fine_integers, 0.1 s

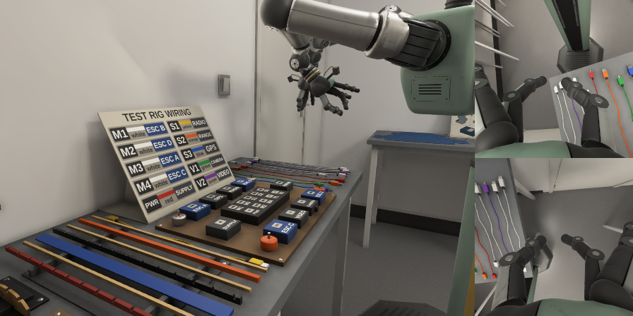R 662 -45 243, 22 0 -98, 37 -92 8, 24, tips 0 -22 145, 23 102 129, 0 20 147, -23 102 129. L 347 100 255, -56 -40 -73, -8 90 -43, 23, tips 0 21 145, 23 -103 129, 0 -20 146, -23 -103 129. Base. Camera -311 1091 317, 77 -60 -21, -61 -79 0
66220,-4501,24325,30271,6011,3327,2372,0,-2174,14490,2303,10248,12904,0,1968,14663,-2303,10249,12904,34678,10032,25535,-762,-24737,5938,2339,0,2147,14472,2303,-10311,12863,0,-1962,14631,-2303,-10312,12862,0,0,0

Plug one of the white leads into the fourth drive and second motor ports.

66226,-4480,24332,30272,6011,3331,2369,0,-2140,14485,2303,10310,12898,0,2001,14672,-2303,10311,12898,35310,11308,24968,1298,-24921,4544,2385,0,2213,14470,2303,-10305,12869,0,-1954,14660,-2303,-10305,12869,-17,-7,-2
